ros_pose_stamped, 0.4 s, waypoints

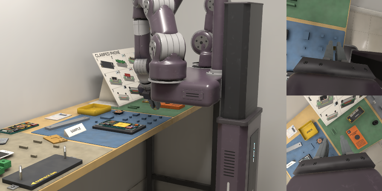R 369 -236 236, 48 -22 -85, -42 -91 -1, 39. L 250 -104 68, 2 -56 -83, -100 0 -2, 13. Base. Camera -515 1416 455, 47 -86 -20, -88 -48 0
right_pose: {position: {x: 0.3691, y: -0.2359, z: 0.2359}, orientation: {x: 0.939, y: -0.211, z: 0.268, w: 0.055}}
right_gripper: {position: 0.0390}
left_pose: {position: {x: 0.2501, y: -0.1042, z: 0.0678}, orientation: {x: 0.676, y: -0.677, z: 0.212, w: 0.199}}
left_gripper: {position: 0.0131}
base: {forward: 0.0000, left: 0.0000, turn_left: 0.000}

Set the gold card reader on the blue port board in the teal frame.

right_pose: {position: {x: 0.3692, y: -0.2351, z: 0.2360}, orientation: {x: 0.939, y: -0.211, z: 0.268, w: 0.056}}
left_pose: {position: {x: 0.2625, y: 0.0332, z: 0.0678}, orientation: {x: 0.677, y: -0.679, z: 0.209, w: 0.195}}
left_gripper: {position: 0.0100}
base: {forward: 0.0000, left: 0.0001, turn_left: 0.000}
